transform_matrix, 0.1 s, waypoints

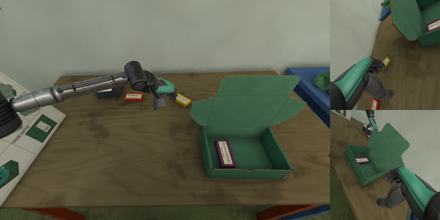R 381 -380 951, 15 15 -98, 69 69 21, 60, tips 15 9 125, 21 85 125, 4 84 125, -12 85 121, -27 87 109. L 540 148 903, 15 14 -98, -77 63 -2, 67, tips 15 -6 124, 21 -87 125, 4 -88 125, -13 -88 122, -27 -90 109. Base. Head 15 42. Camera 119 22 1333, 66 19 -73, 26 -97 -2
right matrix: -0.710 0.689 0.150 0.381 0.705 0.693 0.150 -0.380 0.000 0.212 -0.977 0.951; gripper: 0.060; thumb: 0.015 0.009 0.125; index: 0.021 0.085 0.125; middle: 0.004 0.084 0.125; ring: -0.012 0.085 0.121; little: -0.027 0.087 0.109
left matrix: -0.615 -0.775 0.147 0.540 -0.762 0.632 0.144 0.148 -0.204 -0.023 -0.979 0.903; gripper: 0.067; thumb: 0.015 -0.006 0.124; index: 0.021 -0.087 0.125; middle: 0.004 -0.088 0.125; ring: -0.013 -0.088 0.122; little: -0.027 -0.090 0.109
base: 0.000 0.000 0.000
head: 0.262 0.734

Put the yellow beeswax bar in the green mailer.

right matrix: -0.710 0.688 0.150 0.382 0.705 0.693 0.151 -0.380 0.000 0.213 -0.977 0.951; index: 0.021 0.084 0.125; little: -0.027 0.088 0.109
left matrix: -0.575 -0.805 0.144 0.570 -0.791 0.593 0.153 0.147 -0.209 -0.026 -0.978 0.899; thumb: 0.015 -0.005 0.124; index: 0.021 -0.088 0.125
head: 0.259 0.733
